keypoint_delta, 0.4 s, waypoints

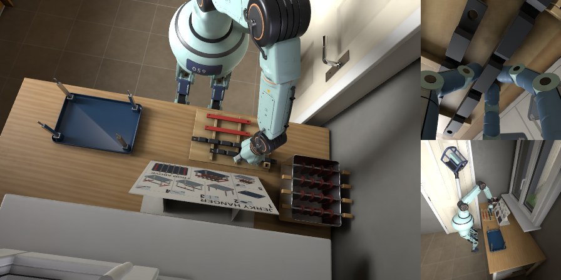R 233 958 244, -8 100 2, -14 1 -99, 17, tips 0 -19 147, 12 8 145, -12 9 145. Base. Camera 993, 10 95 31, 99 -10 0

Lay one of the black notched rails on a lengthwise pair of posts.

R486469502497501485501501514t500508497i498494498m501494498
